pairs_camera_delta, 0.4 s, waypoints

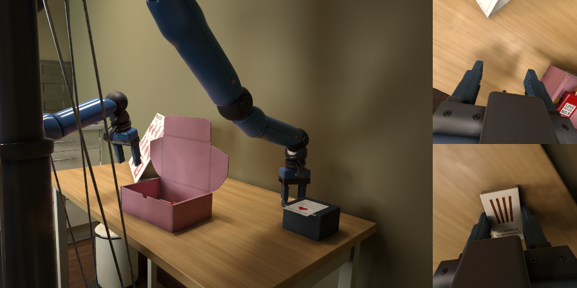R 263 204 1125, -3 99 16, 98 0 18, 49. L -320 61 1197, 9 91 40, 89 10 -44, 67. Base. Camera 390, 3 -99 -16

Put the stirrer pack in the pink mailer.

R: position x=+2 y=-47 z=-7 rotation rx=+0.1 ry=+0.0 rz=-0.1 grip=-3 | L: position x=+0 y=+0 z=+0 | base forward=+0 left=+0 turn_left=+0.0
